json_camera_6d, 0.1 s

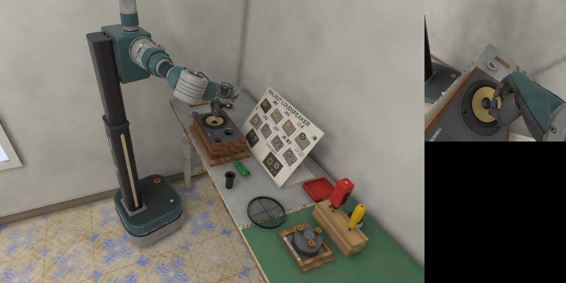R 12 -133 1407, -9 78 62, -37 -60 71, 0, tips 18 35 107, 19 53 108, 6 44 64, -10 42 57, -22 41 52. Base. Camera 898, 3 -79 -62
{"arm": {"position": [0.012, -0.133, 1.407], "rotation": [-0.925, 0.165, -0.341, -0.368, -0.601, 0.709], "gripper": 0.000, "thumb": [0.018, 0.035, 0.107], "index": [0.019, 0.053, 0.108], "middle": [0.006, 0.044, 0.064], "ring": [-0.010, 0.042, 0.057], "little": [-0.022, 0.041, 0.052]}, "base": [0.000, 0.000, 0.000]}

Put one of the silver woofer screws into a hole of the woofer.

{"arm": {"position": [-0.018, -0.141, 1.417], "rotation": [-0.923, 0.142, -0.358, -0.371, -0.579, 0.726], "gripper": 0.000, "thumb": [0.019, 0.041, 0.104], "index": [0.020, 0.049, 0.106], "middle": [0.006, 0.044, 0.065], "ring": [-0.010, 0.042, 0.057], "little": [-0.021, 0.041, 0.052]}, "base": [0.000, 0.000, 0.000]}
